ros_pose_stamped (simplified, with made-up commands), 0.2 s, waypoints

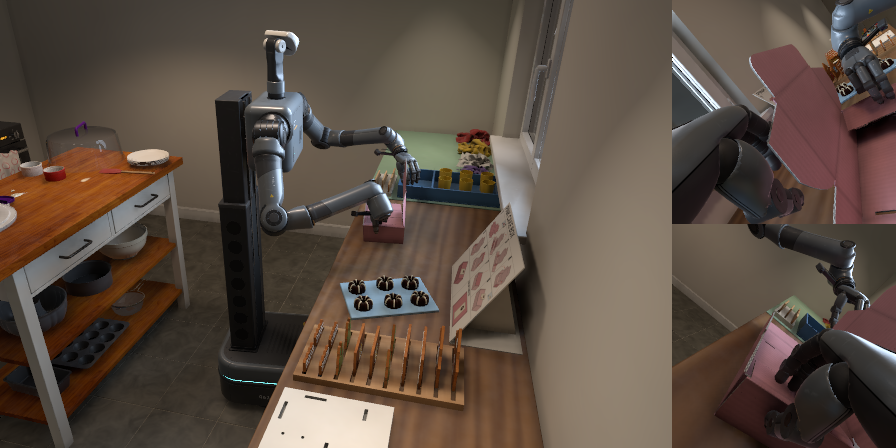R 448 -139 65, 2 33 -94, 5 94 33, 33, tips 17 24 123, 26 73 124, 6 75 124, -13 41 65. L 561 126 146, 20 -46 -87, -36 79 -50, 31, tips 17 -23 124, 26 -70 125, 6 -71 125, -15 -71 121. Base. Camera 449 -1839 891, -8 90 -44, 99 10 2
right_pose: {position: {x: 0.4480, y: -0.1393, z: 0.0649}, orientation: {x: 0.025, y: 0.985, z: 0.168, w: 0.005}}
right_gripper: {position: 0.0332}
right_thumb: {thumb_x: 0.0171, thumb_y: 0.0241, thumb_z: 0.1228}
right_index: {index_x: 0.0259, index_y: 0.0727, index_z: 0.1245}
right_middle: {middle_x: 0.0056, middle_y: 0.0748, middle_z: 0.1245}
right_ring: {ring_x: -0.0132, ring_y: 0.0406, ring_z: 0.0650}
left_pose: {position: {x: 0.5610, y: 0.1260, z: 0.1460}, orientation: {x: -0.204, y: 0.944, z: -0.254, w: 0.051}}
left_gripper: {position: 0.0310}
left_thumb: {thumb_x: 0.0166, thumb_y: -0.0230, thumb_z: 0.1236}
left_index: {index_x: 0.0257, index_y: -0.0704, index_z: 0.1248}
left_middle: {middle_x: 0.0056, middle_y: -0.0706, middle_z: 0.1246}
left_ring: {ring_x: -0.0147, ring_y: -0.0708, ring_z: 0.1211}
base: {forward: 0.0000, left: 0.0000, turn_left: 0.000}

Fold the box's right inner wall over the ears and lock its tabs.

right_pose: {position: {x: 0.4521, y: -0.1389, z: 0.0638}, orientation: {x: 0.013, y: 0.985, z: 0.169, w: 0.002}}
right_gripper: {position: 0.0367}
right_thumb: {thumb_x: 0.0171, thumb_y: 0.0191, thumb_z: 0.1238}
right_index: {index_x: 0.0259, index_y: 0.0736, index_z: 0.1245}
right_middle: {middle_x: 0.0056, middle_y: 0.0718, middle_z: 0.1244}
right_ring: {ring_x: -0.0132, ring_y: 0.0406, ring_z: 0.0671}
left_pose: {position: {x: 0.5605, y: 0.1261, z: 0.1452}, orientation: {x: -0.203, y: 0.944, z: -0.254, w: 0.051}}
left_gripper: {position: 0.0309}
left_thumb: {thumb_x: 0.0167, thumb_y: -0.0229, thumb_z: 0.1236}
left_index: {index_x: 0.0257, index_y: -0.0699, index_z: 0.1248}
left_middle: {middle_x: 0.0056, middle_y: -0.0703, middle_z: 0.1246}
left_ring: {ring_x: -0.0150, ring_y: -0.0708, ring_z: 0.1211}
